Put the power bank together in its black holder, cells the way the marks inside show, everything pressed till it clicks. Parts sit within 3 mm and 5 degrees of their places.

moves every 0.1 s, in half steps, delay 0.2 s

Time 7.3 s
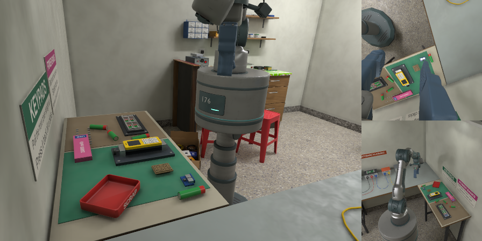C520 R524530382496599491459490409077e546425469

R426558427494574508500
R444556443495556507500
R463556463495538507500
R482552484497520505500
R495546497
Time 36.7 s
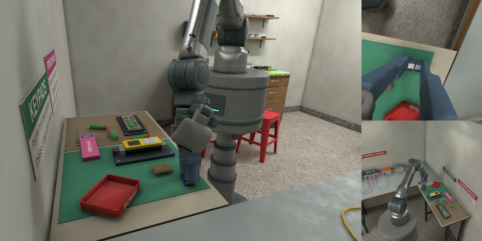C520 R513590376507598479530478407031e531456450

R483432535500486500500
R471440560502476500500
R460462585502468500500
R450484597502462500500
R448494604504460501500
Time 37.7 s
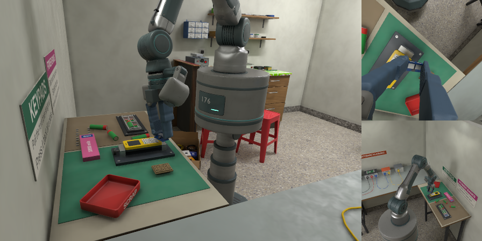C520 R493577417515598487575481437031e517436471

R444498607503458503500
R446500607505458503500
R446500607503460503500
R446498607503460505500
R446498607503458505500
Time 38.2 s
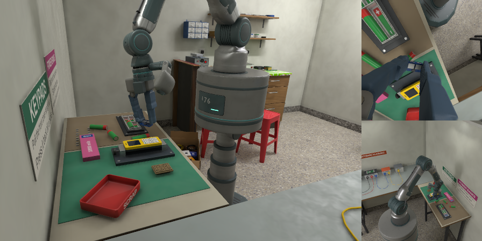C520 R478577446516599495594483470031e506433484

R446498605503458503500
R444500605503458503500
R444500605501458504500
R446498605501460506500
R449498600501462506500
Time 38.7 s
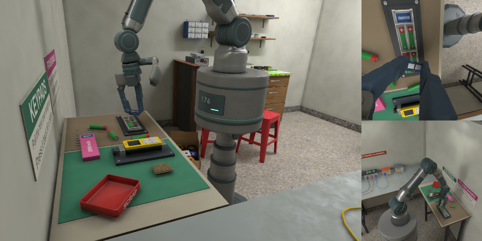C520 R463577475514599501599486509031e498432499

R454498588501464504500
R466504565503474503500
R477510542503484503500
R490520519500492502500
R497526507500496502500
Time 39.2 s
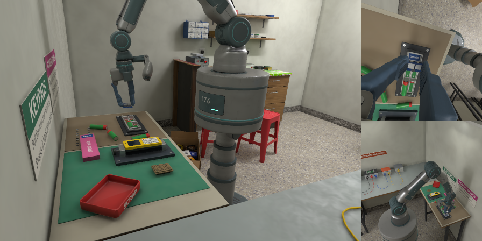C520 R453578495510599504593489536031e492432509

R500522502
R502512500
hold
hold
hold
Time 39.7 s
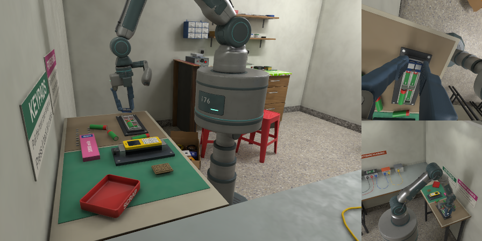C520 R452584496510599505592489537031e489436509

hold
hold
R504498499
R505498497
hold
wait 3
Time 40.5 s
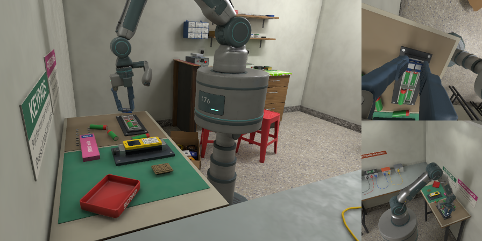C520 R452584496510599505592489537031e490436508

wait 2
R502504500
R502510500502500500500
R502512500
R504510499
R508506500
R510502500
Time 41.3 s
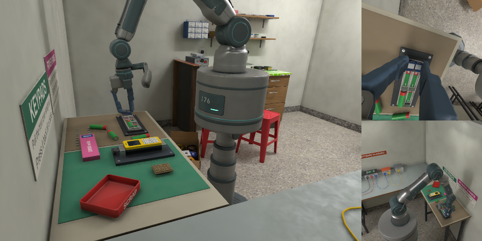C520 R452586496510599506592489537031e488438507

R506500499
R502502500
R502504500
R500504500
hold
